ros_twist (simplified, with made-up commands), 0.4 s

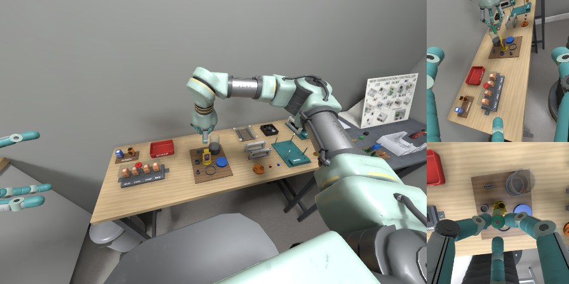R 540 -130 196, 28 -5 -96, -64 -75 -15, 27, tips 0 -17 146, 15 9 147, -26 15 147. L 378 278 323, 33 -85 -42, -91 -41 9, 142, tips 0 82 147, 71 -41 147, -71 -41 147. Base. Camera 103 -24 582, 68 -23 -70, -31 -95 0

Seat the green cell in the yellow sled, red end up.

right_twist: {linear: {x: 0.001, y: -0.010, z: -0.146}, angular: {x: 0.00, y: 0.00, z: -0.15}}
right_gripper: {position: 0.012}
right_thumb: {thumb_x: 0.000, thumb_y: 0.000, thumb_z: 0.000}
right_index: {index_x: 0.000, index_y: 0.000, index_z: 0.000}
right_middle: {middle_x: 0.000, middle_y: 0.000, middle_z: 0.000}
left_twist: {linear: {x: 0.000, y: 0.000, z: 0.000}, angular: {x: 0.00, y: 0.00, z: 0.00}}
left_gripper: {position: 0.142}
left_thumb: {thumb_x: 0.000, thumb_y: 0.000, thumb_z: 0.000}
left_index: {index_x: 0.000, index_y: 0.000, index_z: 0.000}
left_middle: {middle_x: 0.000, middle_y: 0.000, middle_z: 0.000}
cmd_vel: {linear: {x: 0.000, y: 0.000}, angular: {z: 0.000}}
